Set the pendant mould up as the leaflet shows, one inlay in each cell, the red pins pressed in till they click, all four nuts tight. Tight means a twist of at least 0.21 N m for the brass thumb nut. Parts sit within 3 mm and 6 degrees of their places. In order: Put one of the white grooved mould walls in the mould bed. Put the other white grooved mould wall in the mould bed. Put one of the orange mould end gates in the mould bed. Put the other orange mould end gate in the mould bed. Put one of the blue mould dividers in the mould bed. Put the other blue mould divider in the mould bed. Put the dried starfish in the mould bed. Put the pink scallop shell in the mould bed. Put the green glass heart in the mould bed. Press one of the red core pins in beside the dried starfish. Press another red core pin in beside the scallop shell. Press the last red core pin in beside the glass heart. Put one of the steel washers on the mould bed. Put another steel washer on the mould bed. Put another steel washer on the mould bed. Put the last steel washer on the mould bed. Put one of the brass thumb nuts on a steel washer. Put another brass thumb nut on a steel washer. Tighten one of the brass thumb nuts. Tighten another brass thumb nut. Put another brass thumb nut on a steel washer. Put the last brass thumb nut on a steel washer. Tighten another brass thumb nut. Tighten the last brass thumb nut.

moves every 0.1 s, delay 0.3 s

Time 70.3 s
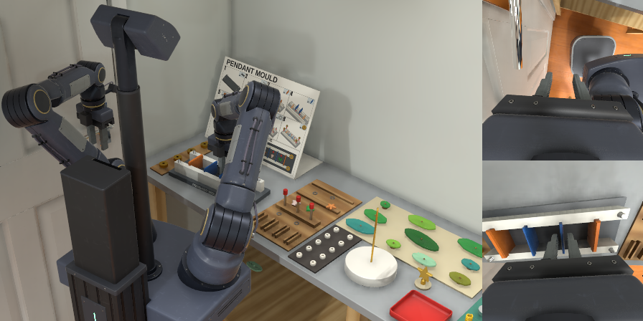C531 R486794717500600499579500438018e510699653 L393757695500600500579499438041e370686621

R518477491501500500514
R534490484
R547501479500501500500
R554508475
R556510474500502500500
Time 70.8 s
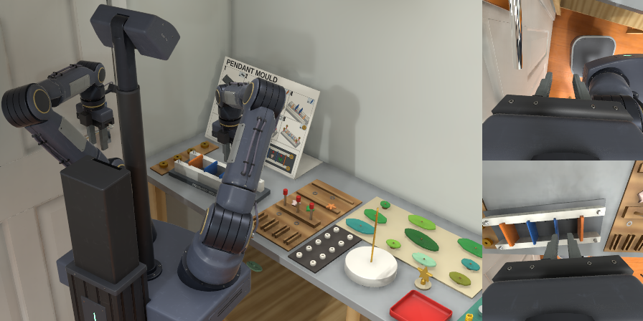C531 R493782714500600501579500438018e515693645 L392757695501600500579499438041e370686621

R558511473500502500500
R557511474
R556511474500501500500
R556510474500502500500
R557510474e522505481
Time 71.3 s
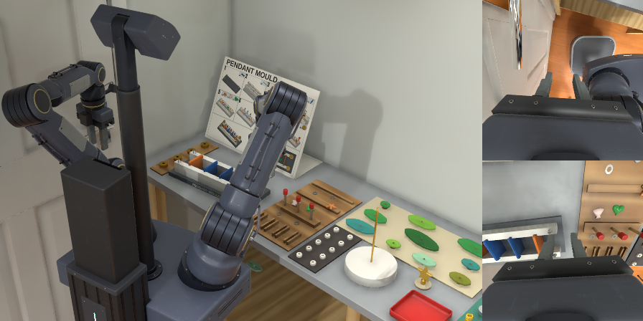C531 R523788701500600500577500436032e528691632 L393757695501600500579499438041e370686621

R556511474499502500500e521507483
R554510475e518507485
R550509477500501499500e516507487
R537506483500501499500
R524504489
